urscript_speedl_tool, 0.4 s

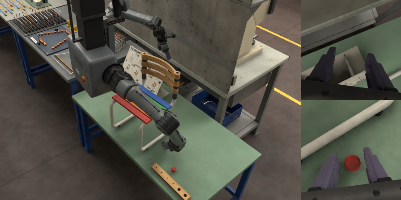R 156 1549 1344, -24 70 67, 94 0 34, 47. L 172 1269 1950, 37 93 4, 14 -1 -99, 55. Base. Camera 1593, 2 66 75, 100 -3 0

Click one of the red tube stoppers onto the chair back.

speedl(in_tool([-0.010, 0.001, 0.016, 0.00, 0.00, 0.00]), a=5) # right
rq_move(128) # right
speedl(in_tool([0.000, 0.000, 0.000, 0.00, 0.00, 0.00]), a=5) # left
rq_move(107) # left
set_base([0.000, 0.000, 0.000])
